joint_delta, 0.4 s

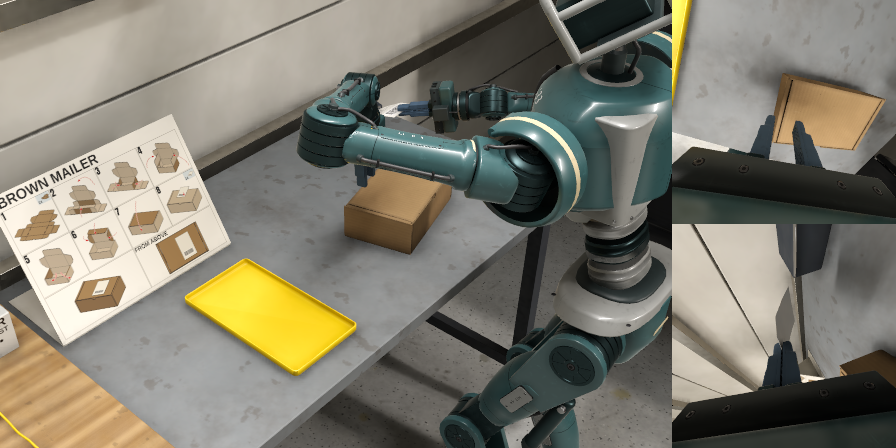R joints 26 48 -44 109 3 -22 144, 571 -166 160, 88 44 -20, -21 -2 -98, 0. L joints 106 40 -111 108 101 -69 78, 443 130 177, 3 -14 -99, 24 -96 14, 26. Torso joints 411. Base. Camera -483 1277 1120, 54 -61 -59, -76 -65 -1

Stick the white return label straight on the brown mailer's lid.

R495578433623542522498499 L501500500500500499500500 B500500500
